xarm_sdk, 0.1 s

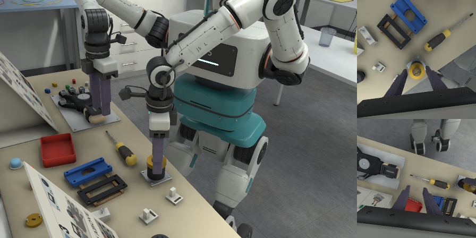R 400 -201 123, 0 0 -100, 28 96 0, 44. L 439 36 59, 0 0 -100, -80 -60 -1, 63. Base. Camera 1018 432 616, -74 -43 -52, -54 84 7
right.set_servo_cartesian([400.3, -200.8, 122.9, -180.0, -0.1, 163.8])
right.set_gripper_position(292)
left.set_servo_cartesian([438.7, 36.3, 58.7, -179.7, 0.1, -53.1])
left.set_gripper_position(419)
base.move(0.0, 0.0, 0.0)

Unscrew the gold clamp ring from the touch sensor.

left.set_servo_cartesian([438.7, 36.1, 58.8, -179.7, 0.1, -58.1])
base.move(-0.2, 0.1, 0.0)
